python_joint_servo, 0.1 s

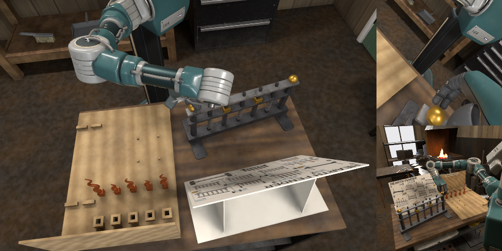R joints 116 48 -113 79 138 -113 -122, 474 -248 199, 0 0 -100, -91 41 0, 35, tips 15 22 124, 23 71 125, 6 72 125, -10 40 66, -22 39 59. Torso joints 564. Base. Camera 799 -569 823, -39 36 -85, 72 70 -4
arm.servo_j([2.032, 0.833, -1.970, 1.375, 2.409, -1.967, -2.124])
arm.gripper.move(0.035)
arm.move_thumb(0.015, 0.022, 0.124)
arm.move_index(0.023, 0.071, 0.125)
arm.move_middle(0.006, 0.072, 0.125)
arm.move_ring(-0.010, 0.040, 0.066)
arm.move_little(-0.022, 0.039, 0.059)
torso.move(0.564)
base.move(0.000, 0.000, 0.000)

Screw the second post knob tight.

arm.servo_j([2.031, 0.832, -1.969, 1.373, 2.411, -1.968, -2.125])
arm.gripper.move(0.030)
arm.move_thumb(0.015, 0.025, 0.124)
arm.move_index(0.023, 0.067, 0.125)
arm.move_middle(0.006, 0.069, 0.125)
arm.move_little(-0.021, 0.040, 0.059)
